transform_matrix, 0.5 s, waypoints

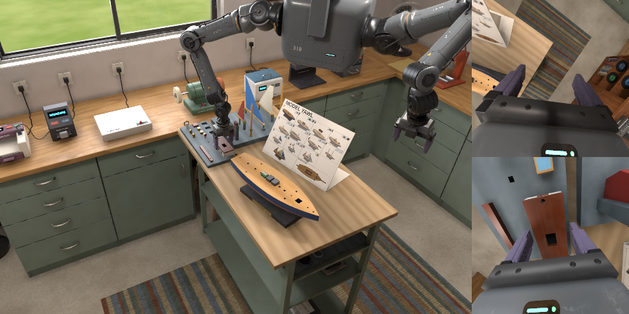R 81 -422 49, 1 0 -100, -82 58 -1, 74. L 266 428 459, -34 5 -94, 21 98 -3, 94. Base. Camera 1525 402 1237, -71 -37 -61, -46 89 0
right matrix: -0.577 -0.817 0.006 0.081 -0.817 0.577 0.000 -0.422 -0.003 -0.005 -1.000 0.049; gripper: 0.074
left matrix: -0.915 0.210 -0.344 0.266 0.208 0.977 0.046 0.428 0.346 -0.029 -0.938 0.459; gripper: 0.094
base: 0.000 0.000 0.000

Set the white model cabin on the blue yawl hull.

right matrix: -0.577 -0.817 0.006 0.081 -0.817 0.577 -0.001 -0.422 -0.003 -0.005 -1.000 0.049; gripper: 0.047
left matrix: -0.916 0.210 -0.342 0.266 0.207 0.977 0.045 0.428 0.344 -0.029 -0.939 0.459
